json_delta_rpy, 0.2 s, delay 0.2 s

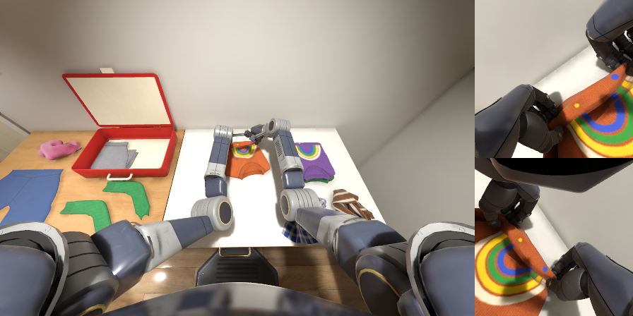R 667 -98 789, 3 0 -100, 88 47 3, 0, tips 15 42 124, 16 60 126, 3 55 125, -13 50 122, -28 53 110. L 648 49 780, 0 0 -100, -100 -10 0, 18, tips 15 -31 122, 21 -63 124, 4 -65 124, -13 -62 122, -28 -64 109. Base. Head 0 54. Camera 106 -1 1430, 58 0 -81, 0 -100 0

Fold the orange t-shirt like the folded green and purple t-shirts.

{"left": {"grip": 0.00, "index": {"index_x": -0.2, "index_y": 1.7, "index_z": -0.1}, "middle": {"middle_x": 0.0, "middle_y": 2.5, "middle_z": 0.0}, "ring": {"ring_x": 0.0, "ring_y": 2.9, "ring_z": 0.0}, "little": {"little_x": 0.0, "little_y": 3.9, "little_z": 0.0}}}
